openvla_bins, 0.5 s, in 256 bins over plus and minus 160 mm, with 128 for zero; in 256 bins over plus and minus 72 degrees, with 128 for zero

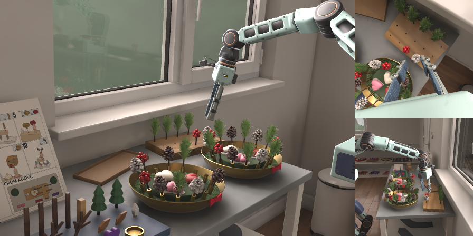R 123 -20 1701, -29 93 22, -6 -25 97, 44. Base. Camera 596, 6 -96 -28

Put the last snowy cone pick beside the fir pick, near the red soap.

127 144 135 130 128 125 81 128 128 128
